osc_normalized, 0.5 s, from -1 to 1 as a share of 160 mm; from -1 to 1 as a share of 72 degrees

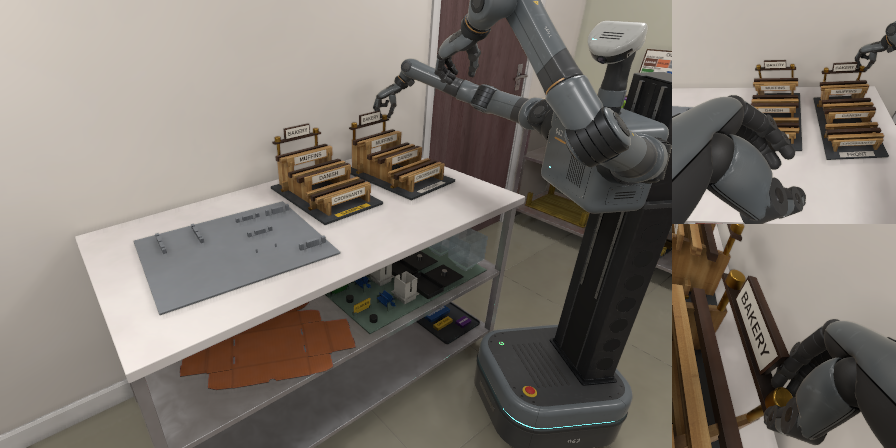R 513 -769 217, 4 -1 -100, 98 -22 4, 19, tips 17 29 124, 25 64 125, 6 65 125, -13 40 66. L 467 -4 522, -40 -34 -85, -76 64 10, 29, tips 17 -24 123, 26 -70 125, 6 -70 124, -15 -70 121. Base. Camera 885 1124 728, -7 -87 -48, -100 9 -3

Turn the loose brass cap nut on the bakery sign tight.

[0.000, 0.000, 0.000, 0.000, 0.000, 0.000, 0.99, 0.032, 0.248, -0.113, -0.015, -0.109, -0.051, 0.000, -0.128, -0.057, 0.000, 0.000, -0.030, 0.000, 0.000, 0.000, 0.000, 0.000, 0.000, 0.39, 0.000, 0.000, 0.000, 0.000, 0.000, 0.000, 0.000, 0.000, 0.000, 0.000, 0.000, 0.000, 0.000, 0.000, 0.000]
